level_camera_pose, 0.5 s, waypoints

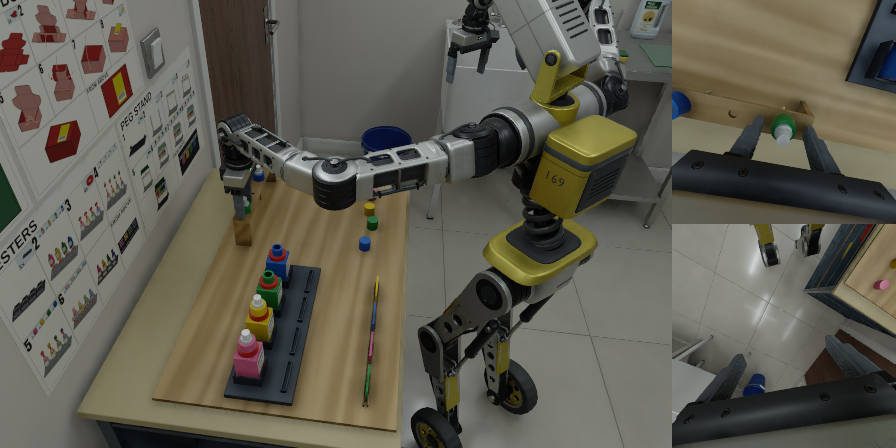R 373 604 1388, 0 100 0, -82 0 -57, 110. L -207 790 1015, 0 100 0, -13 0 -99, 55. Base. Camera 899, 1 64 77, 100 -2 0
R593651597500600500418500443110 L448698504500600500487500401055 B500500500

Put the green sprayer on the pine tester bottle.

L449699504500600500486500401024 B499500500
